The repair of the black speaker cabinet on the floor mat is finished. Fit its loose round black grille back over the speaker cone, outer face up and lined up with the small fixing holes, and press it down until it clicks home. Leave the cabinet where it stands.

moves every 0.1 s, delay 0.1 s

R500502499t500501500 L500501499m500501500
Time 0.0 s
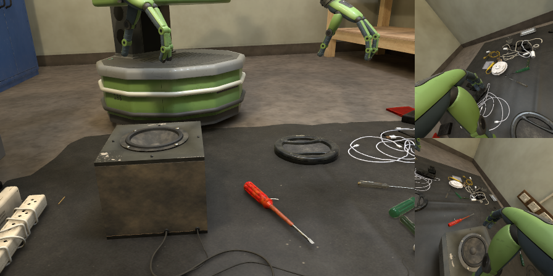C521 R459523447500600500577500437118t515472641i523610644m506610644e410381483 L594535507500600500423500563118t515527641i523390644m506390644e552403575

R506504502t500506502i500494500m500494500 L500503501t500495502i500506500m500506500
R515507505t500511502i500488500m500488500 L500506503500500501500t500489502i500512500m500512500
R529513511501501500500t500511504i500488500m500488500 L501510507499499502500t500489502i500512500m500512500
R541519516502502500500t500512501i500488500m500488500 L501514510498499503500t500492503i500512500m500512500
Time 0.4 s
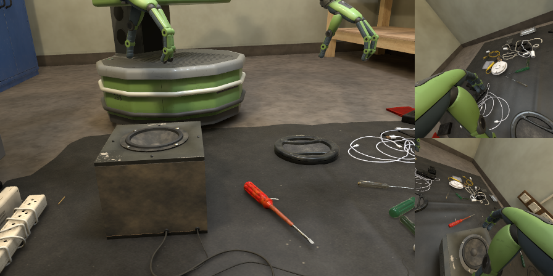C521 R462524448500600500577500437105t515481643i523601644m506601644e412381483 L594536508500600500423500563105t515519643i523399644m506399644e553404576

R551522520502502500500t500509499i500488500m500488500 L500517512497499504500t500490500i500512500m500512500
R555524521502502500500t500505498i500488500m500488500 L501519513497499504500t500492499i500512500m500512500
R556525521501502500500t500505500i500488500m500488500 L500519513497499504500i500512500m500512500
R555526521501502500500t500506501i500488500m500488500 L500520514497499504500t500495500i500512500m500512500
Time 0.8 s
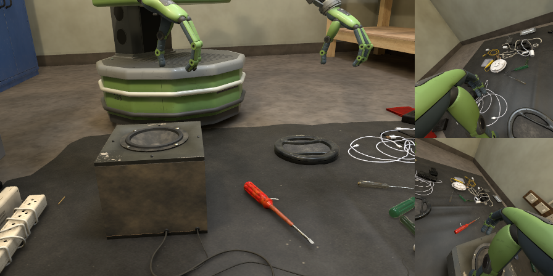C521 R479531455501600502576501435080t515491644i523586644m506586644e428385479 L594541512495600496422499562079t515508644i523414644m506414644e561406580

R555527522501502500500i500488500m500488500 L500520514497499504500t500492499i500512500m500512500
R555527521502502499500t500507499i500488500m500488500 L501521514496498505500t500491500i500512500m500512500
R555528521502502499500t500507501i500495500m500494500 L500522513496498505500t500494501i500505500m500505500
R554528521502503499500t500510502i500495500m500495500 L500523513496498505500t500491501i500505500m500505500
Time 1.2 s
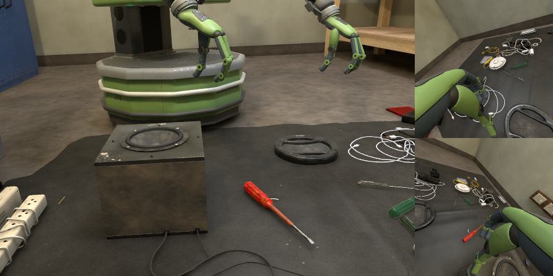C521 R498539462501600504574502433058t515498645i523570644m506571644e447393477 L593548517491599492421497561057t515502645i523430644m506430644e570411586

R554529521t500512502i500497500m500497500 L500523513496499505500t500490501i500503500m500503500
R553530521502503500500t500511501m500497500 L501524514496499505500t500489501m500503500
R553532520502503500500t500502500m500499500 L501525514496499505500m500501500
R552533520502503499500t500513501i499490497m500494498 L501525513496498506500t500487501i499510497m500505498
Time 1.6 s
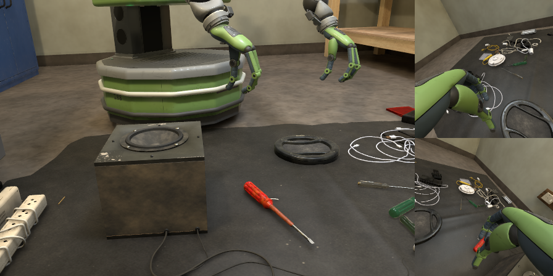C521 R516549469502600506572503431041t515511647i523567644m506567644e465402479 L593555521485598487420496560042t515490646i523433644m506433644e578419593

R551535520502503499500t500502500i500499500m500499500 L500527513495498506500t500499500i500501500m500501500
R550536520503503499500i500501500 L501528513495498507500t500495501i500502500m500501500
R549538519503504499500t500499499i501505501m500503501 L501531513494498507500t500501500i501495502m500498501
R547541518503504499500 L501532513494498508500
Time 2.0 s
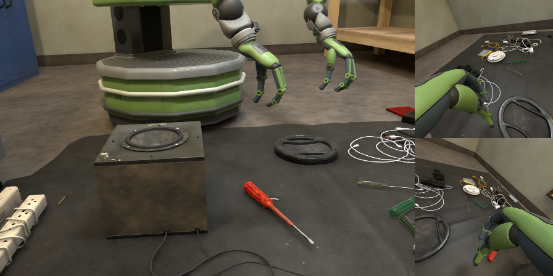C521 R534560476502600509569505428036t515514647i523565643m506565644e481413484 L593564526478596482419493559033t515484647i523437643m506435643e586428602

R542542516503504499500 L501533512494497508500i500497500
R536541514503504499500 L501532510494497508500m500499500
R527536510502504499500 L500529508495498507500
R519530507502503499500 L501524506496498505500
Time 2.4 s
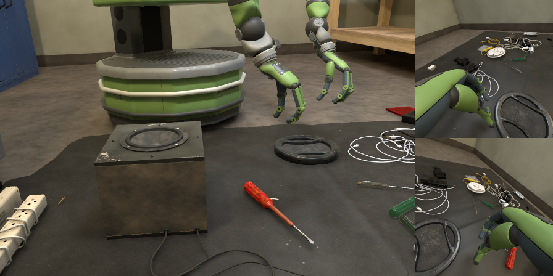C521 R548574482504599513566507425035t516517647i523566643m506566644e493428490 L593575529470592474418489557036t515485647i523434644m506434644e591442612

R511520504 L501516503497499503500
R505511502
L500504500
hold
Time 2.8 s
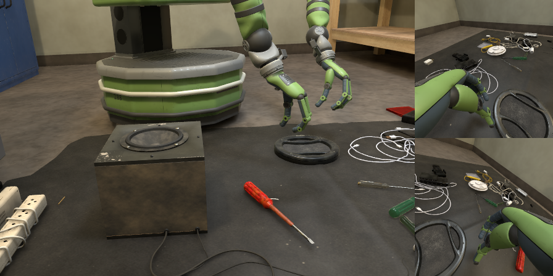C521 R551580484504599514564508424035t516517647i523566643m506566644e496436493 L593579530467590471418488556036t515485647i523433644m506434644e593451618

hold
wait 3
R500503499 L500502499
hold
hold
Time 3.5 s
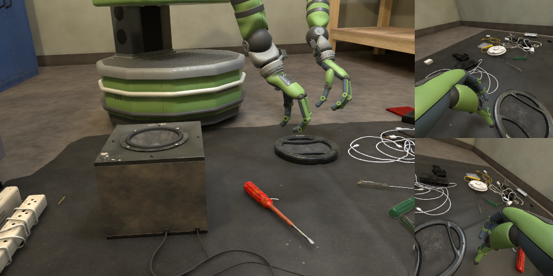C521 R552580484505599514564508424035t516517647i523566643m506566644e496436493 L593580530467590471418488556036t515485647i523433644m506434644e593451618

hold
hold
R500504500e498503498 L500504499
R500511500e497509498 L500511500e501512505
R499520500e498518499 L499520500e501521505
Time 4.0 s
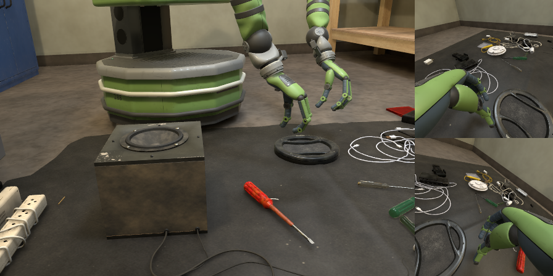C521 R552581484505599514564508424035t516517647i523566643m506566644e496437493 L593580530467590471418489556036t515485647i523433644m506434644e593452618

R500529500e500526501 L500529500e500529504
R500530500e501527501 L500530499e500530502
R500530500e501527501 L500529499e500529502
R500527500e501524501 L500526500e501526503
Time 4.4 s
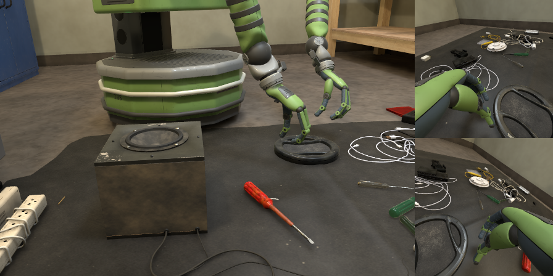C521 R551590483505599514564508424035t516517647i523566643m506566644e495445493 L593589530467590471418488556036t515485647i523433644m506433644e592460618

R500525500e501522501 L500525500e501525502
R500522500e501519501 L500522500e502521502
R500515500e501512500 L500515500e502515502
Re501505501 Le502506501
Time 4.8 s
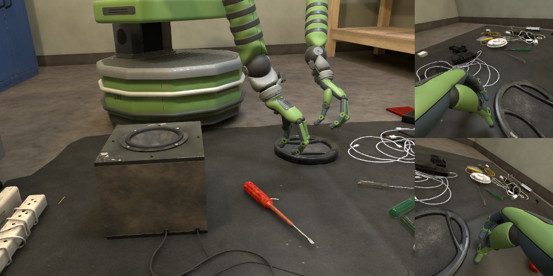C521 R551598484505599514564508424035t516517647i523566643m506566644e495453493 L593597530467590471418488556036t515485647i523433644m506433644e593469619

hold
hold
hold
R501510500 L499509499
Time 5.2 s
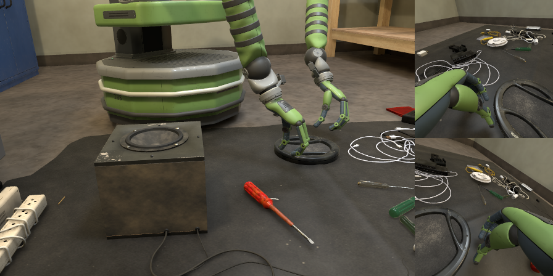C521 R551598484505599514564508424035t516517647i523566643m506566644e495455492 L593598530467590471418488556036t515485647i523433644m506434644e593470618

R501518501 L498517498
R501524501 L497524498
R500524501 L498524498
R501520502 L498520498
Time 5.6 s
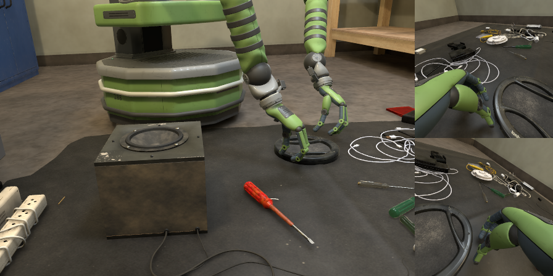C521 R552604484505599514564508424035t516517647i523566643m506566644e495459493 L592603530467590471418488556036t515485647i523433644m506433644e592474618

R502515503 L498515497
R504509504 L496509495
R505505505 L495505494
R506503506 L494502493
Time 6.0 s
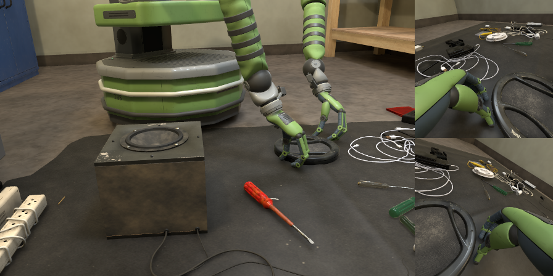C521 R552608485505599514564508424035t516517647i523566643m506566644e496464494 L591607528467590471418488556036t515485647i523433644m506433644e590479617

R506502506 L494501494
hold
R502501503t500498500
L498502498500500501500
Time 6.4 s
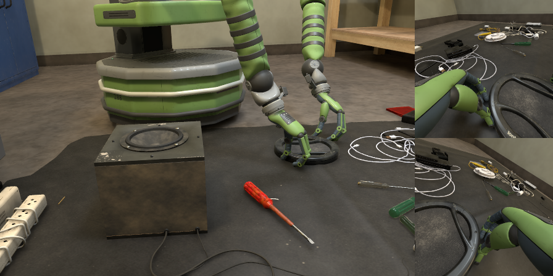C521 R554608486505599514564508424035t514517646i523566643m506566644e498464496 L590607527468590471418489556036t514485647i523433644m506434643e589479615

Lt501500499
Ri500500501
Rt502498500
R501499502i500501501 L497499499t502501500
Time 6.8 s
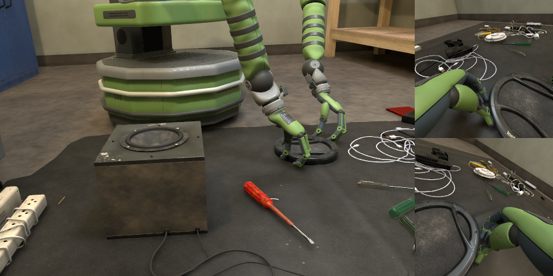C521 R554608486505599514564508424036t514516646i523566644m506566644e498464496 L590607527467590471418488556035t514484646i523433644m506434643e588479615

R501495502i500501500 L497495499i501501501
R500487501 L497487498
R500476500t503499500 L496476497
R497464498 L493463494t502501500i501501500
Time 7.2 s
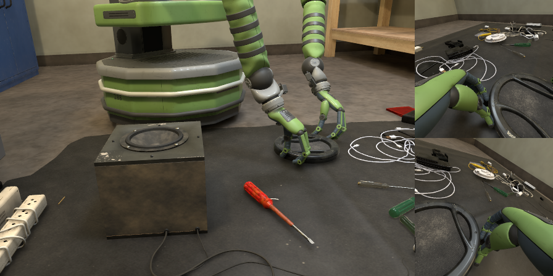C521 R554605486505599514564507424036t514515646i522566644m506566644e498462496 L590605527467590471418488556036t514484646i523433644m506434643e589477615

R493452495 L489452490
R487445491501501500500i501502500 L484444486e505447491
R483442487 L479442482500501501500t502501500i500501499e501446488
R477444483t504500500 L474443478500502501500e496447484
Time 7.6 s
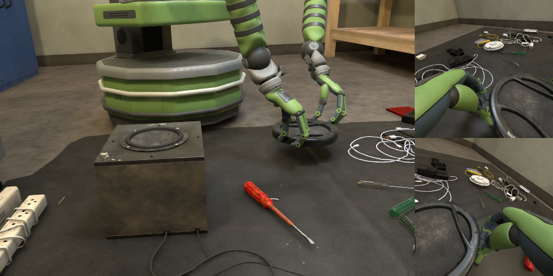C521 R550589484505599514564507423037t514515646i523566644m506566644e496448493 L587589524468590471418489556036t515485646i523434644m506434643e591463613

R473447479501501500500e484460492 L470446474e490450479
R469450476e467448487 L467450471500502500500
R466453474501501500500e463452487 L464454468
R463457472501501500500e456456485 L460458466500502500500
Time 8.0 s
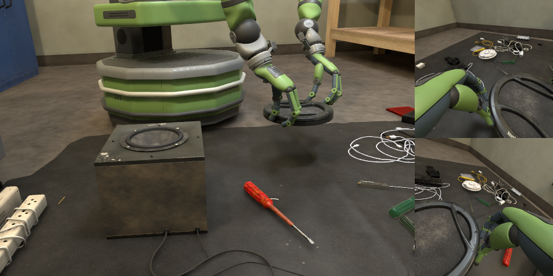C521 R541571476505599514563507423036t515516646i523567644m506566644e487429489 L578571516467590471419488557036t515485646i523434644m506434643e589446606

R460461470i501500500 L458461464
R458466468501502500500 L456465462500502501500
R456469466 L454468460500502501500t503500500
R455473466501502500500 L453472459
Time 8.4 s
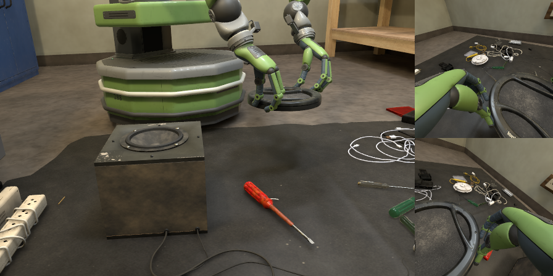C521 R527558465506599513562507422036t515516646i524567644m506566644e472416483 L564558505467590472420488558036t515485646i523434644m506434643e580434596

R454477465t504499500i500499500 L451476458500502500500
R453481464500501500500 L450480458e461487468
R452484463500501500500i499499500 L449483456500502501500e459490469
R451488462501502500500 L448487456e457495469
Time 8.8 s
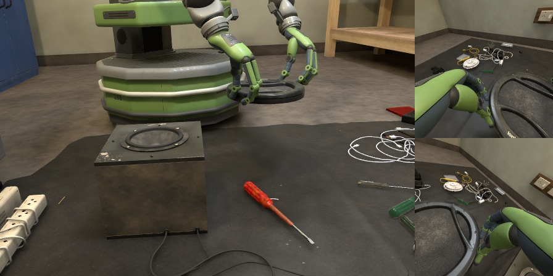C521 R511550453506599513560507421036t515515646i524567644m506566644e456409480 L549549492466590473421488560036t515485646i523434644m506434643e567427585

R451491462t503499500 L448490455500502500500e454498469
R454494464 L451494458e457502473
R460497469500501500500t503499500 L457496464e462505477
R472499478 L468498473499501501500e473505484
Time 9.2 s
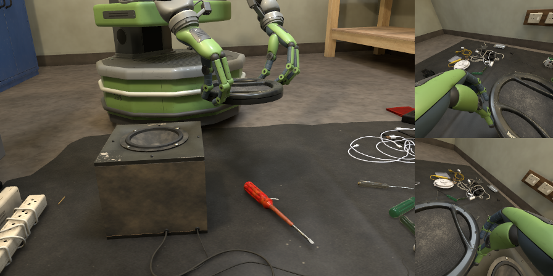C521 R495546440506599514559508420036t515515646i523566644m506566644e439407477 L533546478466590474422488561036t515485646i523434644m506434643e552426574

R484501488 L480499484i500500501e486503492
hold
R500502500 L495501496
hold
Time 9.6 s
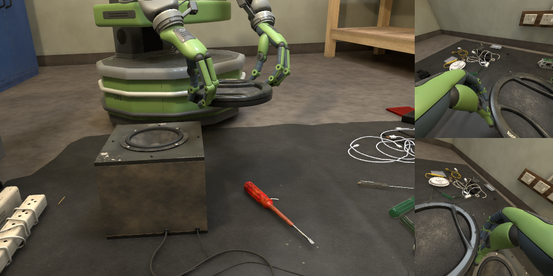C521 R488546435506599513559507419037t515515646i523566644m506566644e431408476 L527546473465590473422488562036t515484646i523433644m506434643e545427570

Li501501499
R500502500i501500500 L495501497
R491503494 L486502491
R478505486t504500500 L473504483
R463508477 L457506473i500501500
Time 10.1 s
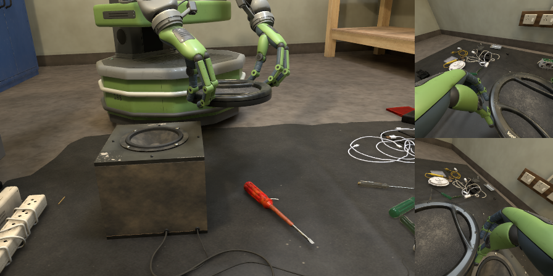C521 R487546435506599513559507419037t515515646i523566644m506566644e430408476 L527546473465590473422488562036t515485646i524433644m506434643e545428570

R452510471 L447508467500500500500
R446512467 L440510464
R444514466 L438512462500499500500
R444516465501499499500 L438516462
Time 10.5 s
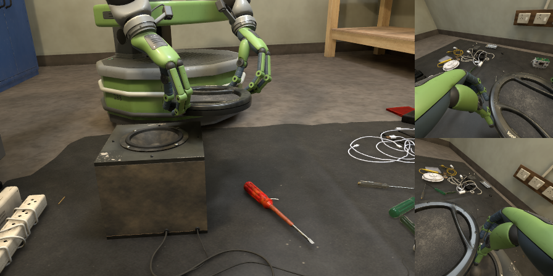C521 R473548425505599513559507419036t515515646i523566644m506566644e416414475 L512548464465590474422488562036t515485646i523433644m506434643e532434564

R446519466 L440518463t502501500
R453520471 L447520468
R462521477 L456519474
R474519484 L469518481
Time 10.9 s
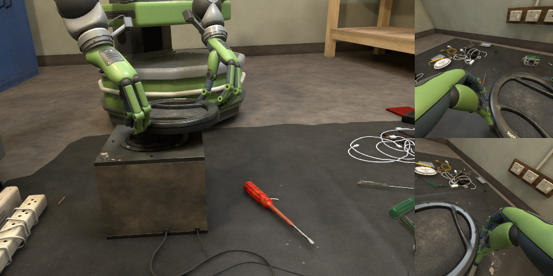C521 R454554414506599513560507420036t515515646i523566644m506566644e398426475 L493553452466590474422488561036t515485646i523434644m506434643e517449559

R484516490i499500500 L479515486i500501500
R493511496 L488510491
R498506499
L496502497
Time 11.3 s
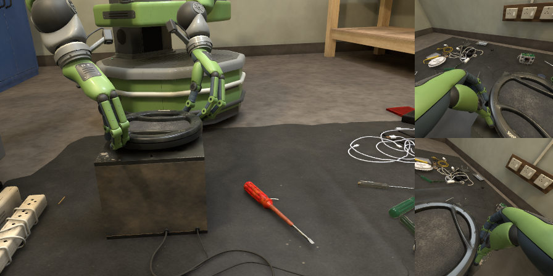C521 R446558409506599513560507420036t515515646i523567644m506566644e392434475 L485558447466590474422488561036t515485646i523434644m506434643e508460559

R502502501 Lt502500500
Ri501499500
hold
R503504502 L498502498
R503507502 L498505498
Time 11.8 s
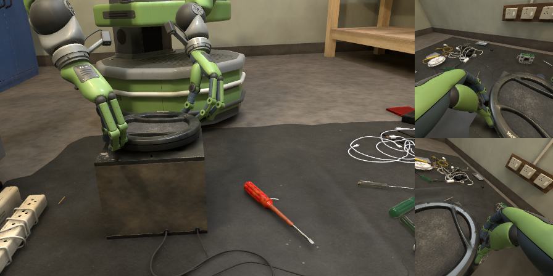C521 R446559409506599513560507420036t515515646i523566644m506566644e391435476 L484559447466590473422488561036t515485646i523434644m506434643e508461559

R503509502 L498508498
R503509501 L498508497
R503508501t503499500 L498507497
R503508502 L498506497
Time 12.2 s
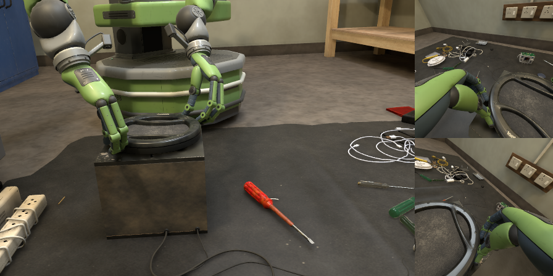C521 R446561409506599513560507420036t515515646i523566644m506566644e392436475 L484560447466590473422488561036t515485646i523434644m506434643e507463559

R503507502 L498506498i501501499
R503507502 L498505498t503500500
Rt503500500 L498504498
hold
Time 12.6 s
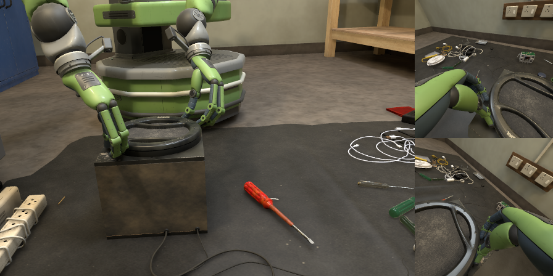C521 R446562409506599513560507420037t515515646i523566644m506566644e392437475 L485562447466590473422488561036t515485646i523434643m506434643e507465559

hold
R500503499 L500502500i500501501
R498502497 L502501503
R496496495i500501500 L504496504
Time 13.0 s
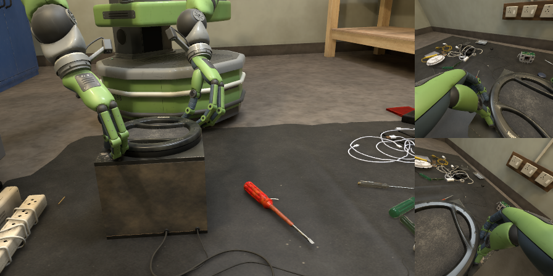C521 R446563409506599513560507420036t515515646i523566644m506566644e392438475 L485562447466590473422488561036t515485646i523434644m506434643e507465559

R496489495 L504490504
R499483499 L501483501t499500500i500499500
R505481505t498500500 L496481496t498500500
R511488512t497500500 L490487489
